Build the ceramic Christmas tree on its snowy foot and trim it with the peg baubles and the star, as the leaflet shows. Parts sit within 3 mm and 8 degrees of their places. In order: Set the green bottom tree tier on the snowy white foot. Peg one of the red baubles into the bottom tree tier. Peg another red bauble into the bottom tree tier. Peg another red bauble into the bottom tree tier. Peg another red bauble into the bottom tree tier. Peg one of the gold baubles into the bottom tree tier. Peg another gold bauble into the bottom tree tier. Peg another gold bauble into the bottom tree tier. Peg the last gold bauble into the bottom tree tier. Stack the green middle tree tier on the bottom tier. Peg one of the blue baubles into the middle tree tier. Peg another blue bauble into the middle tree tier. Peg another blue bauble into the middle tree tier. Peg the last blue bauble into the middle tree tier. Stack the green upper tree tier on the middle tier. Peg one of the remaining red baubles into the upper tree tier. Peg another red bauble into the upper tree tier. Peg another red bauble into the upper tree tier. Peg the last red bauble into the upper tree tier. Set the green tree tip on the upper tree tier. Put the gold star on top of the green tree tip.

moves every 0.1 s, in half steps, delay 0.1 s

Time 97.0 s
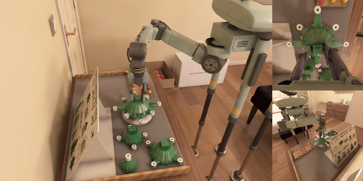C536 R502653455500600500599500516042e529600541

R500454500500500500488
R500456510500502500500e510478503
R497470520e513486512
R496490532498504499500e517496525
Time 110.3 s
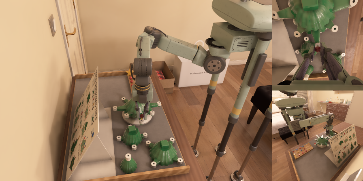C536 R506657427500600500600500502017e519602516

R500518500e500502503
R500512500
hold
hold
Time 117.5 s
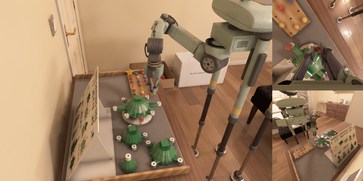C536 R523655469500600501587500451017e543598559

R534496440498520499500e461502455
R519498467e480498473
hold
hold
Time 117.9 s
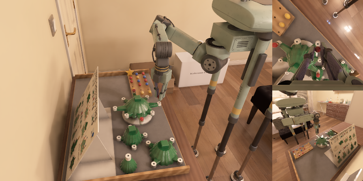C536 R529654459500600500581500441017e535597549

hold
hold
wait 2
R503510502
R504518505
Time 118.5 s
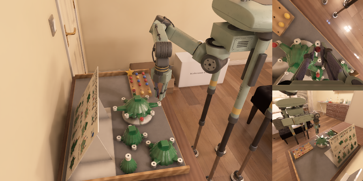C536 R529654459500600500581500441017e535597549

R502522504
R500520503500502500500
R502518501
R500516500
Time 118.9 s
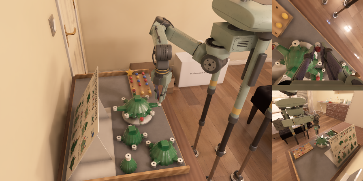C536 R530658459501600500581500441017e535599550

R500512500
hold
hold
hold
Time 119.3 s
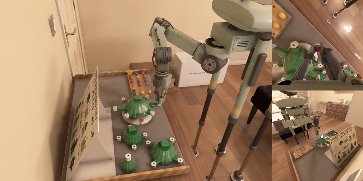C536 R530661460500600500581500441017e534600550

hold
R500502500
R500504500
R500504500
R500502500500500500510
R500502500500500500509
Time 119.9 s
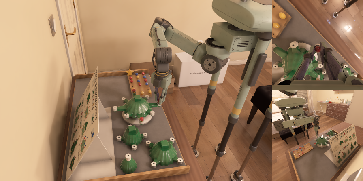C536 R530661460500600500581500441017e534601550

hold
hold
R500496500
R500476500
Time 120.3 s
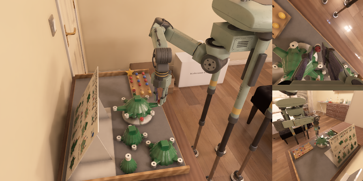C536 R530661460500600500581500441026e534601550

R499458502500500500504
R496460509e514480508
R491472519500502500500
R486488529500504500500
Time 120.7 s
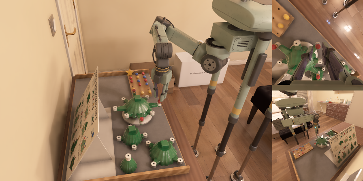C536 R529655460500600500581500441030e536598550

R486500537500506500500
R485506541500506500500
R481508546500506500500
R474514560502508501500
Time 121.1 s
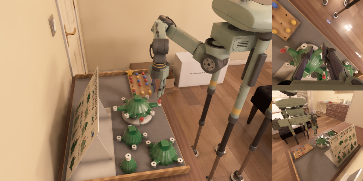C536 R527654467500600499578499438030e540600557

R467520580502510501500e549522555
R463524592500512500500e560526561
R460524595500512500500e560528556
R459526597500512500500e561532552
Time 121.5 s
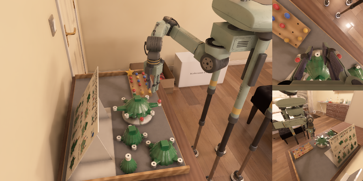C536 R519658485500600499573499432030e553606571

R460524595502512501500e557528544
R458526598502514501500e555524537
R462526593503512500500e546524531
R469526576502510501500e536520522
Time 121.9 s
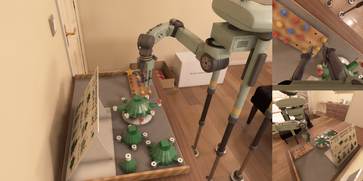C536 R510664506500600499567499425030e564612579

R475526558502508501500e525514513
R482528539
R490532520500502500500
R497536508
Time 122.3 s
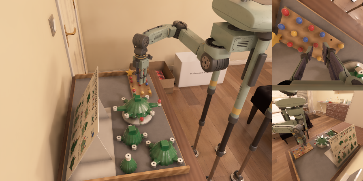C536 R506669517500600500563500423030e568616582

R499536502
R500524500
hold
R500500500
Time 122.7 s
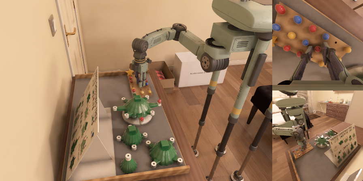C536 R505675517500600500563499422030e568619582

hold
hold
R500500500500500500482
hold
hold
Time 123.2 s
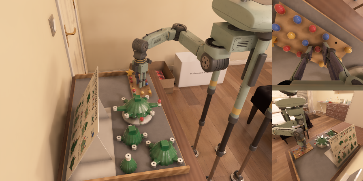C536 R505675517500600500563500422028e569619582

hold
hold
hold
R500496500500500500494
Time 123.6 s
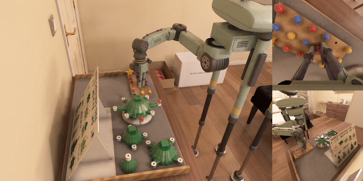C536 R506675517500600500563500422017e569619582

R500478500
R498458499500502500500
R492452487500504500500e487470491
R485456469500506500500e470466480
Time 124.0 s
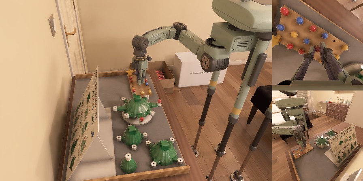C536 R505670517500600500562500422017e569617582

R472458443500512500500e446462466
R462458423500518500500
R456458411500520500500
R453458404500520500500
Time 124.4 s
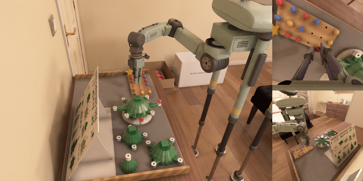C536 R498660502500600500553500415017e554608572

R453464404500520500500e424466427
R453470404499522502500e431468425
R450474402499522502500e433474419
R452480403499522502500e438480418
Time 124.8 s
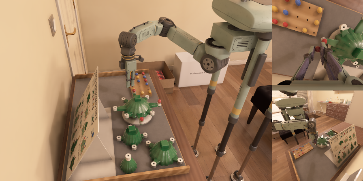C536 R489653484501600500541500409017e542603560

R451484400499522502500e440484409
R451484400500522503500e447486407
R453486404500522503500e454492410
R456492414499520502500e461496415
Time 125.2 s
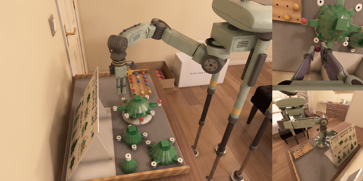C536 R478649461501600500524500403017e527599536

R465502432499516502500
R476514458500510503500
R488524479
R496530492
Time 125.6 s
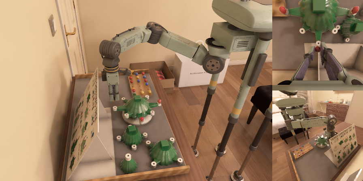C536 R473651450500600500516500401017e522599526

R500524500
hold
hold
hold
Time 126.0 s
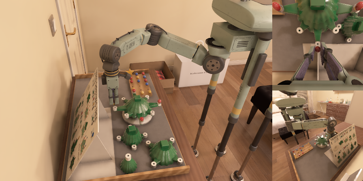C536 R473654450500600500516500401017e522602526

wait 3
R503508500
R504518501
R503522500
R502520501
